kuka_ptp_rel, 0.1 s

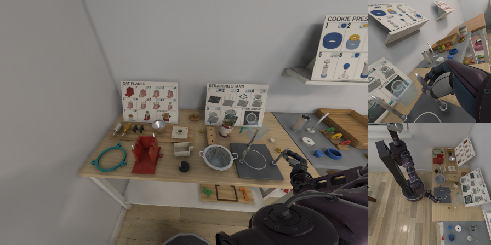R joints 36 100 -115 103 -40 -71 -113, 246 -613 933, 94 -19 -30, -20 -98 -1, 5, tips 14 29 104, 21 47 105, 5 46 104, -8 36 47, -18 35 43. Torso joints 710. Base. Head -23 42. Camera 126 -37 1438, 68 -29 -67, -39 -92 0

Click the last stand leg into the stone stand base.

PTP_REL {A1 -0.19, A2 -0.77, A3 -0.24, A4 -0.89, A5 0.11, A6 -0.10, A7 0.54}
GRIP(0.0)
